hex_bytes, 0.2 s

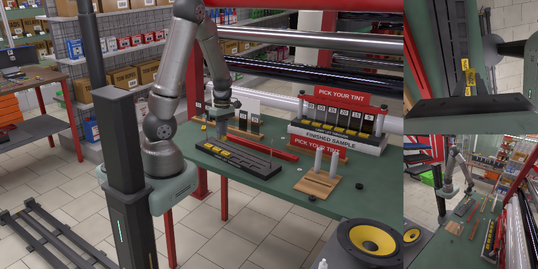R 60 601 1248, -4 99 -14, -70 -12 -70, 21. Base. Camera 715, -2 43 90, 100 4 0

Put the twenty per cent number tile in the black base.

9FB7AE8CF80A807841FFF800800800
